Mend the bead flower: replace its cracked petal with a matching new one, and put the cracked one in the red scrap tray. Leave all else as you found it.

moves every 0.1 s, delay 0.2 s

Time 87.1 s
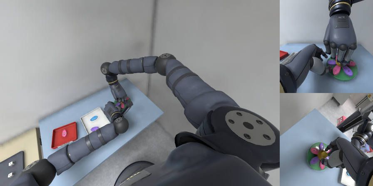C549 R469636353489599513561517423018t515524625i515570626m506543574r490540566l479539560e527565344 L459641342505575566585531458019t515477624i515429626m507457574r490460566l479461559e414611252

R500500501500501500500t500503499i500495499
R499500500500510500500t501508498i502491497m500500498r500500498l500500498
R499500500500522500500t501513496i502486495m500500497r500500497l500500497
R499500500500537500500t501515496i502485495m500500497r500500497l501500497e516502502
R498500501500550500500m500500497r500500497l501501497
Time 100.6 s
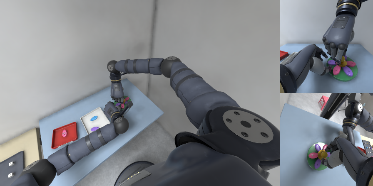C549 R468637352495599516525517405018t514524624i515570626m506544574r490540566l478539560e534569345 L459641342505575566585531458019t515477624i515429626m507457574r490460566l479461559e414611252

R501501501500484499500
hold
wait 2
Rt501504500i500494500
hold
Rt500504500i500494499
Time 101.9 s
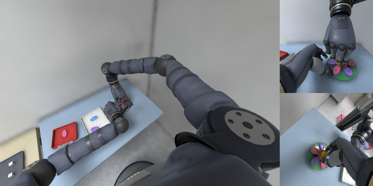C549 R469637353490599514557517420011t515528624i515565625m506544573r490540565l479539559e528566344 L459641342505575566585531458019t515477624i515429626m507457574r490460566l479461559e414611252

R498500501500551500500m500500497r500500497e527503502
R499500501500556501500m500500497r500500497l500500498
R498500501500557501500m500500497r500500497l500500498e537499502 Lt495506500
R498500501500558500500
R499500502500557500500m500500497r500501498l500501498
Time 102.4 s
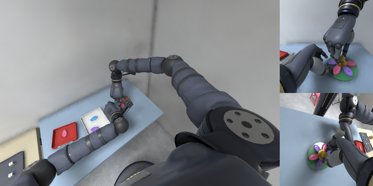C549 R468637353504599517478517404010t515529624i516564625m506544568r490540560l479539555e542567345 L459641342505575566585531458019t515477624i515429626m507457574r490460566l479461559e414611252

R499500502500555500500e531492499
R499500502500552500500m500500497r499501498l500501498
R500499502501548500500
R500499501500544500500
R500500501500542500500m500501499r500502499l500501499
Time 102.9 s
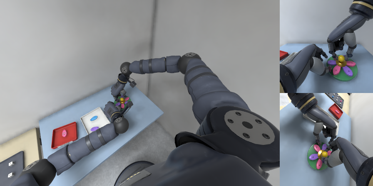C549 R468637353516598507410518460010t515529624i516564625m506544564r490541557l479541552e554564345 L459641342505575566585531458019t515477624i515429626m507457574r490460566l479461559e414611252

R500500501500542500500
R500499501500543500500
R500499501500544500500
R500500501500547500500
R500500501500550500500
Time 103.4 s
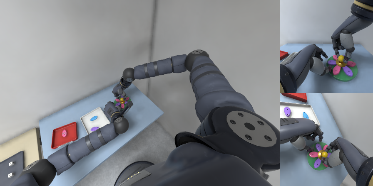C549 R468637353516598494408517536011t515529624i515564625m506545562r490543556l478542551e560561344 L459641342505575566585531458019t515477624i515429626m507457574r490460566l479461559e414611252

R501500501500554499500e478509502
R501499501500557499500
R501499501500556499500e469507502
R501499500500553499500
R501499500500546499500
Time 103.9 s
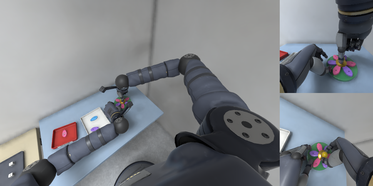C549 R469638353502599483486517598011t514529624i515563625m506545562r490543556l478542551e548567345 L459641342505575566585531458019t515477624i515429626m507457574r490460566l479461559e414612252

R500499500499538499500
R500499500499533499500t504517495i502484495e481506498 Lt496505501
R501499499499532499500
R501499499500531500500
R500499499499529500500
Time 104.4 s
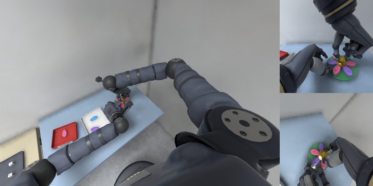C549 R469637353490598486552517584011t513529624i515563625m506545562r490543556l478542551e539571345 L459641342505575566585531458019t515477624i515429626m507457574r490460566l479461559e414611252

R500500499499522499500t507516495
R500500500499514499500
R499499500500507500500 Lt496506501
R500499500500503500500
hold
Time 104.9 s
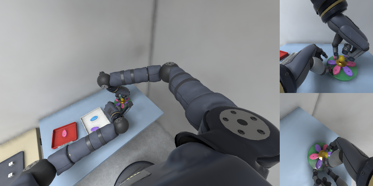C549 R469637353485599491584517552010t512529624i515564625m506545562r490543556l478542551e533575343 L459641342505575566585531458018t515476624i515429626m507457574r490460566l479461559e414611252

hold
Lt496507500
hold
Rt508517495
R499498500 Lt496507501
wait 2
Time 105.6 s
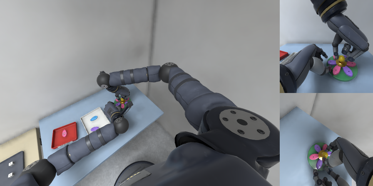C549 R469637353485599491584517551010t513529624i515564625m506545562r490543556l478542551e533575343 L459641342505575566585531458019t515477624i515429626m507457574r490460566l479461559e414611252

Lt496508500
Rt509516495i502484495
Rt505509498i501491498
Rt500501500i500499500
Rt499499500i500501500
Rt499497500i500502500
R501496500t500496500i500503500e501494502 L500500500
R501489500t501493500i500507499m500499502r500499502l500499501e501489503 L500493500
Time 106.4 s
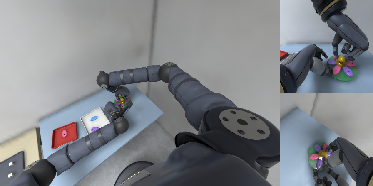C549 R469637353485599491584517551012t513528624i515566626m506545562r490543556l478542551e533575343 L459641342505575566585531458019t515477624i515429626m507457574r490460566l479461559e414611252

R502480501t501486500i500514499m500499506r500499504l500499504e501481504 L500482499
R504471501501500500500t502485501i500515500m500500507l501498506e504469506 L498470497500500501500t500500501
R511470503505499501500m500500506r500499506l500500504e510463506 L493467490498500502500t503495500e487488504
R524476507511499501500t501495500m500500506r500500504l500500503e522466505 L484472481495500503500t503494500e480487497
R538483513516499500500r500501503e534476503 L476477471493500504500e473487489
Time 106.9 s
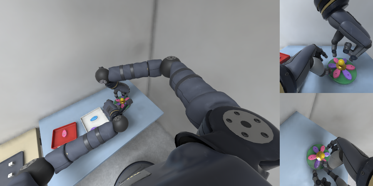C549 R469628353485599492584517551033t514514624i515580625m506544568r490542559l478540554e534566345 L459633341505576565585531458026t512484625i515429626m507457574r490460566l479461559e412609253

R550486517522499500500r500500502l500500502e545486500 L469479462491501505500e467488482
R554487518524500501500e549491497 L466479458490501506500e465486479
R552487517523501501500l501500501e546494494 L466479459491501506500e468485478
R543490514519502500500r500499501e537497493 L472483465492501505500e474486481
R529494510513502500500l501499501e525500495 L480488476494500503500
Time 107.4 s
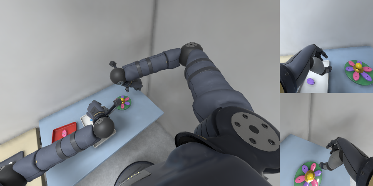C549 R490618362483596524583501556040t515509624i515584626m506544574r490541564l478540558e553554346 L445621325499584555582532453020t515478625i515429626m507457574r490460566l479461559e397602247

R516497506507501500500r500499501e513499496 L489494487496500502500
R506499503r500500501e506498499 L496498496
R501500501501500500500e501502500
Re500500500
hold
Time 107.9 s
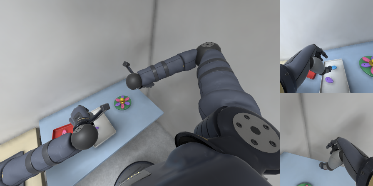C549 R505615367483588544584490553040t515509624i515584626m506544574r490540566l479539559e566554343 L436615313495588547580532449020t515478625i515429626m507457574r490460566l479461559e389597240

L500500499
hold
hold
hold
hold
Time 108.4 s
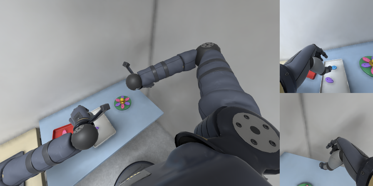C549 R504615367483588544584490553040t515509624i515584626m506544574r490540566l479539559e566554343 L436616313495588547580532449020t515478625i515429626m507457574r490460566l479461559e389598240

hold
hold
hold
hold
hold
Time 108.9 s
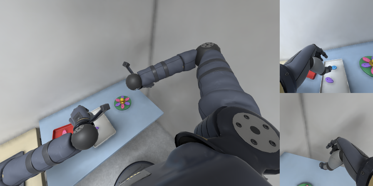C549 R504615367483588544584490553040t515509624i515584626m506544574r490540566l479539559e565554343 L436616313495588547580532449020t515478625i515429626m507457574r490460566l479461559e389598240

done
